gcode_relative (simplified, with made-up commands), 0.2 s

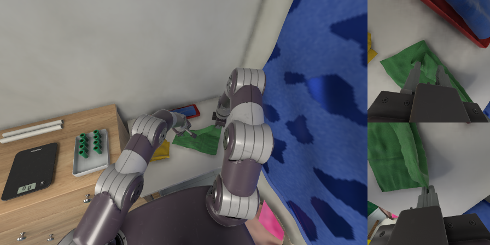R 446 -398 105, 12 -7 -99, 84 -53 14, 3. L 511 -212 50, 28 -24 -93, 26 -91 31, 35. Base. Head -20 52. Camera 13 -28 823, 58 -21 -79, -34 -94 0

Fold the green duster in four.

T1 G91 G1 X0.0 Y0.0 Z0.0 A0.0 B0.0 C0.0 S2.1
T2 G91 G1 X1.4 Y-2.1 Z-3.8 A4.9 B-1.2 C0.5 S35.0
